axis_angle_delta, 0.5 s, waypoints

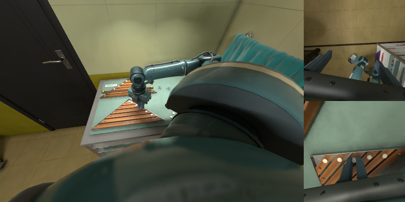R 358 -307 46, 0 0 -100, -98 -17 0, 11. L 302 435 237, 1 0 -100, 52 -85 0, 110. Base. Head -51 48. Camera 79 -61 503, 42 -52 -75, -78 -63 0

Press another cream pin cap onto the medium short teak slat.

right position: 0.0 0.0 -2.3; rotation: -0.31 -0.91 0.26 0.1; gripper: 0.0
base: 0.0 0.0 0.0
